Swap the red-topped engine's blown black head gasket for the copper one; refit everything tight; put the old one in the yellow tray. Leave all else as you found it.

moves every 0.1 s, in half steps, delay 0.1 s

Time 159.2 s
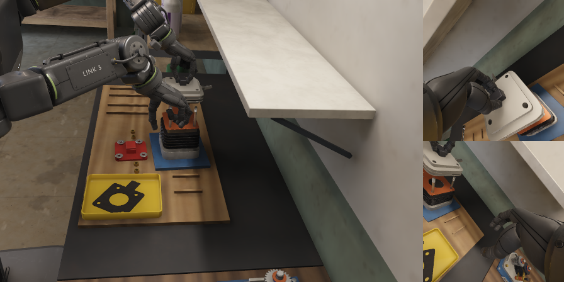C533 R486618445500600500591500541046t513510604i520568606m506569605r492534555l482533550e419577375 L491624517503600501403504475014t511476604i518450606m505449606r491464547l482465543e422566572

hold
Lt504472488i499516493m499514492
hold
hold
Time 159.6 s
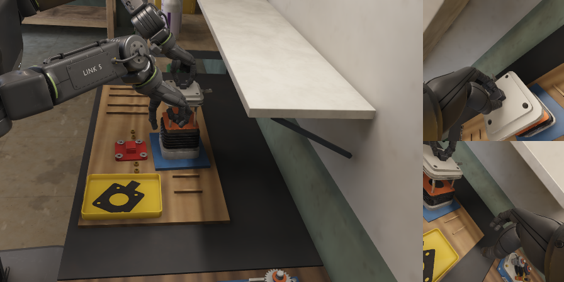C533 R486618445500600500591500541046t513510604i520568606m506569605r492534555l482533550e419577375 L491625517504600501403504475014t511476604i518450606m506449605r491464547l482465543e423566572

hold
hold
hold
hold
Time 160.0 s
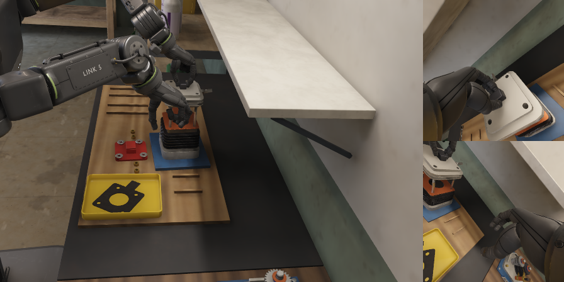C533 R486618445500600500591500541046t513510604i520568606m506569605r492534555l482533550e419577375 L491625517504600501403504475014t511476604i519450606m506449605r491464547l482465543e423566572

L494490503
L493490505t505471488i499515494
hold
hold
